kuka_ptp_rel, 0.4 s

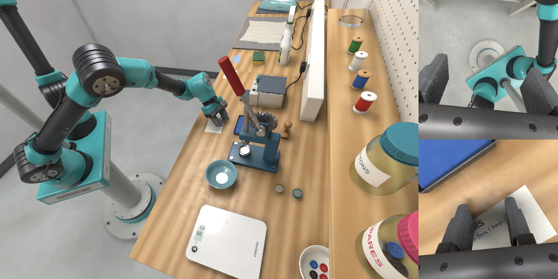R joints -12 51 97 -72 52 -57, 740 -183 900, 28 -44 -85, -84 -54 0, 42. L joints -60 -1 90 -13 83 -163, 333 36 1442, 26 -33 -91, -67 -74 7, 94. Camera 586 -786 1572, 8 61 -79, 95 -28 -12

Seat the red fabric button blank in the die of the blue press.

R: PTP_REL {A1 -0.63, A2 -0.56, A3 2.11, A4 -0.70, A5 -0.15, A6 2.00}
R: GRIP(42.0)
